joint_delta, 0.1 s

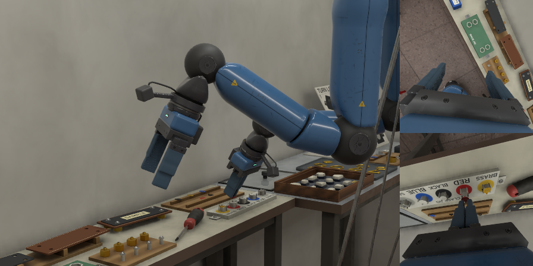R joints -14 -11 101 -14 -64 30, 466 -170 56, 48 -10 -87, 22 98 0, 7. L joints 30 -7 131 0 -100 -170, 402 401 231, 37 21 -91, 63 -77 8, 94. Torso joints 785. Base. Camera -159 1486 504, 39 -91 -16, -92 -40 -1

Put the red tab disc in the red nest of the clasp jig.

R500501495500504501501 B500500500
